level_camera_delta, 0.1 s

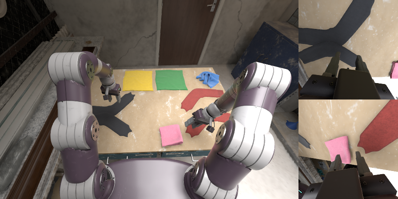R 240 679 342, -46 89 0, 89 46 0, 42. L -211 617 480, 0 100 1, 99 0 -17, 46. Base. Head 0 52. Camera 1598, 0 79 62, 100 0 0

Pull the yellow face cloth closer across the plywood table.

R510479515500499491500 L500500500500500500500
